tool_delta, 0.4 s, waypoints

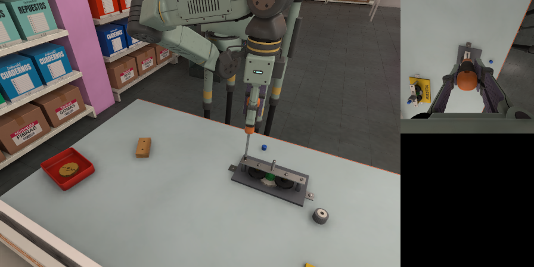R 121 310 463, -1 100 0, 29 0 96, 30. Base. Camera 520, 0 63 78, 100 0 0

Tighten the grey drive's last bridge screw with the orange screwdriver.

R499499495502500426470
